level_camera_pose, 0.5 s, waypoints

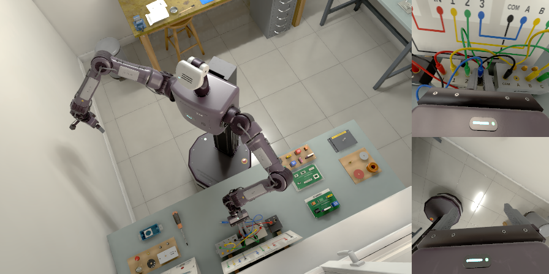R -805 1517 733, 0 100 0, -84 0 54, 110. L 65 1675 125, 36 50 -79, -91 0 -41, 11. Base. Camera 1729, -8 92 39, 100 9 0
R299879433500600500416500554110 L516919281536550421409500459011 B500500500

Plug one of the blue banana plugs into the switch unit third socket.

L516919281536550421409500459026
